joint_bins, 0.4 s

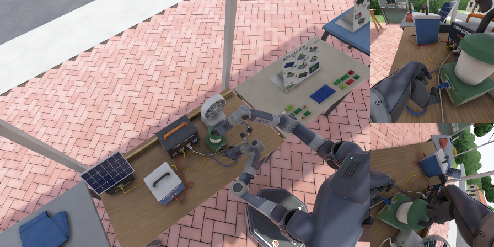R joints 8 81 -52 56 71 -72 -55, 665 14 249, 44 -5 -90, 10 100 0, 0, tips 15 36 125, 16 58 125, 7 43 74, -10 40 66, -21 39 60. L joints -3 62 -82 68 12 -106 160, 590 22 69, 62 -7 -78, -13 -99 -2, 12, tips 18 -27 107, 17 -66 108, 6 -43 75, -10 -40 66, -21 -39 59. Torso joints 550. Base. Camera 308 483 1426, 42 -27 -87, -71 -69 -13

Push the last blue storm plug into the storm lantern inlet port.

151 121 134 156 125 128 160 84 127 108 128 127 147 128 128 128 128 128 128 128 128 128 128 132 129 129 141 128 118 126 97 125 142 136 127 115 135 128 128 128 128 128 128 128 128 128 128 128 128 128
